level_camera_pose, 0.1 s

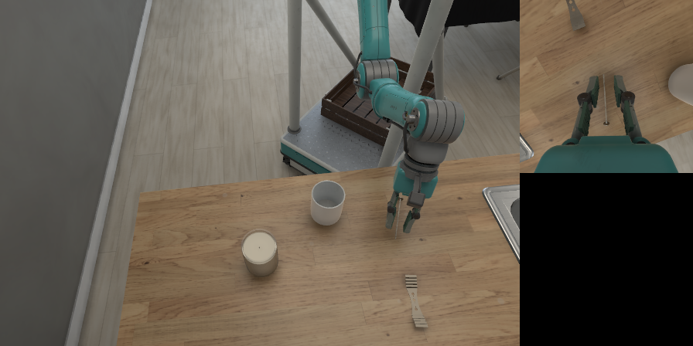R 244 686 355, -14 92 -38, -94 -1 33, 24. Camera 1645, -6 81 59, 100 8 0
R561671339486592462406499533024

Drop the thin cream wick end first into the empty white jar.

R562676338489593466405500531024
